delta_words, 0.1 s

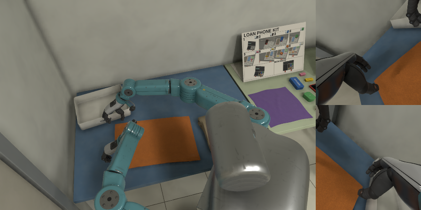R -271 901 709, 1 100 0, -99 1 -15, 52, tips 15 14 124, 21 80 125, 4 80 125. L -238 902 493, 2 100 1, 99 -2 15, 51, tips 15 -14 124, 21 -80 125, 4 -80 125. Base. Camera 1781, -4 75 66, 100 6 0

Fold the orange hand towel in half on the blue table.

R left 1 down 23 away 1 tipaway 0 open 1t500500500i500500500m500500500 L left 2 down 23 tipright 1 open 1t500500500i500500500m500500500 B500500500
